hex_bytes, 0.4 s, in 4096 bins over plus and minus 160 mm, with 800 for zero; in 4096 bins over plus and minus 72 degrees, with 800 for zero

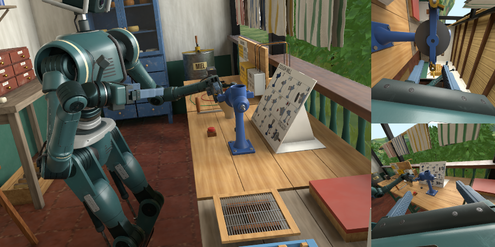R -131 204 909, 78 14 61, 62 -1 -79, 110. L 101 359 1360, 4 1 -100, -20 -98 -1, 45. Base. Camera 560, -4 33 94, 99 11 0

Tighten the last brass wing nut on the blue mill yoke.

8008008008008008000008008068008017F42A696D800800800
